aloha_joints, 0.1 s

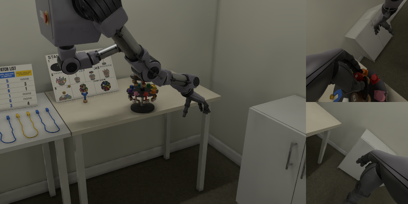R joints 33 -16 36 152 35 -158, 604 16 890, 0 0 -100, 100 0 0, 96, tips 15 -12 123, 26 105 124, 5 106 125, -16 106 122, -40 102 103. L joints -2 14 110 23 -71 -16, 467 307 1021, 2 4 -100, -94 35 -1, 34, tips 15 -22 125, 23 -72 126, 5 -72 125, -11 -40 66, -27 -38 59. Torso joints 668. Base. Camera -311 -1171 1608, 45 80 -41, 87 -49 1
[-0.030, 0.252, 1.925, 0.399, -1.244, -0.277, 0.36, 0.015, -0.022, 0.125, 0.023, -0.072, 0.126, 0.005, -0.072, 0.125, -0.011, -0.040, 0.066, -0.027, -0.038, 0.059, 0.577, -0.276, 0.630, 2.652, 0.617, -2.751, 1.00, 0.015, -0.012, 0.123, 0.026, 0.105, 0.124, 0.005, 0.106, 0.125, -0.016, 0.106, 0.122, -0.040, 0.102, 0.103, 0.668, 0.000, 0.000, 0.000]

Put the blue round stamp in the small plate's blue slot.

[-0.044, 0.296, 2.005, 0.408, -1.293, -0.205, 0.36, 0.015, -0.023, 0.125, 0.023, -0.072, 0.126, 0.005, -0.072, 0.125, -0.011, -0.040, 0.066, -0.027, -0.038, 0.060, 0.575, -0.277, 0.634, 2.652, 0.618, -2.752, 1.00, 0.015, -0.012, 0.123, 0.026, 0.105, 0.124, 0.005, 0.106, 0.125, -0.016, 0.106, 0.122, -0.040, 0.102, 0.103, 0.668, 0.000, 0.000, 0.000]
